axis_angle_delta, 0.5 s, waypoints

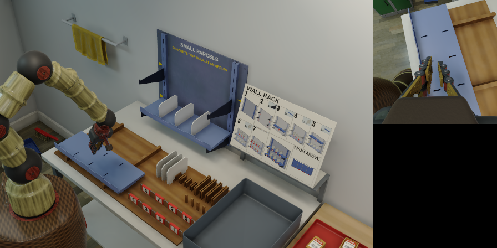R 335 279 154, -13 48 -87, 98 22 -3, 14. Camera 93 -1260 1425, 33 73 -60, 91 -41 1

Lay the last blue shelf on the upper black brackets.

position: -6.2 1.3 -4.5; rotation: 0.22 -0.04 0.98 11.6
